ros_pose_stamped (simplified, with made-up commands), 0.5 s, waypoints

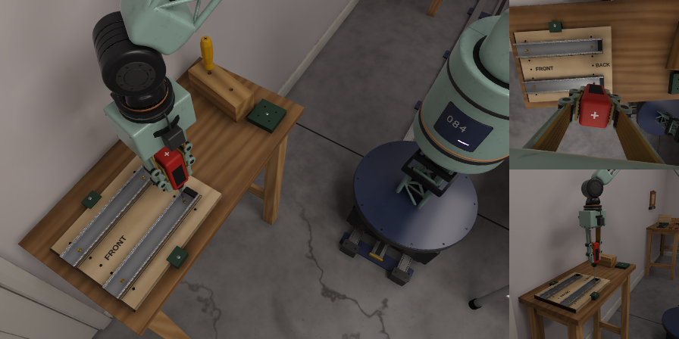R 797 -361 170, -1 0 -100, -100 -1 1, 41. Base. Camera 973 46 907, -35 -35 -87, -70 71 0
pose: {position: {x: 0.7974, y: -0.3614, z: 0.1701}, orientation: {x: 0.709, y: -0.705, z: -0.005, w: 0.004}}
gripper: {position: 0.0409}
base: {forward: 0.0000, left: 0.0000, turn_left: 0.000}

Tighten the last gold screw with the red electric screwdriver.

pose: {position: {x: 0.7978, y: -0.3612, z: 0.1603}, orientation: {x: 0.711, y: -0.703, z: -0.003, w: -0.001}}
gripper: {position: 0.0313}
base: {forward: -0.0001, left: 0.0000, turn_left: 0.000}
